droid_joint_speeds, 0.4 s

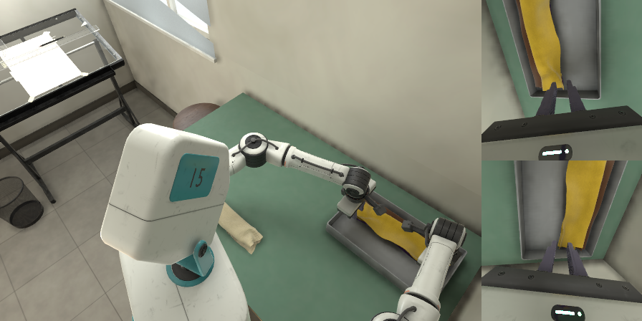R joints 96 14 -104 41 -86 71 -78, 710 -194 82, 30 -4 -95, 92 28 28, 26. L joints 95 8 -96 62 80 -80 -18, 630 52 82, 30 6 -95, -91 -27 -30, 26. Torso joints 272. Base. Camera 94 -299 1025, 23 61 -76, 90 -44 -7

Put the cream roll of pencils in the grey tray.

[0.15, -0.01, 0.03, 0.08, 0.03, 0.17, 0.06, 0.77, 0.10, 0.15, 0.10, 0.07, 0.21, -0.01, -0.13, 0.77, 0.005, 0.000, 0.000, 0.000]
